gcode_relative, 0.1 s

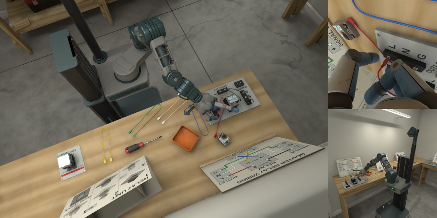R 411 -428 912, 51 -44 -74, 66 76 1, 26, tips 0 -23 158, -23 0 98, 0 22 157, -126 0 136. Base. Camera 77 -739 1996, 8 38 -92, 93 -37 -7

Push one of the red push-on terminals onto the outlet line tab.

G91 G1 X0.5 Y-0.5 Z0.1 A0.0 B0.0 C-4.4 S25.8
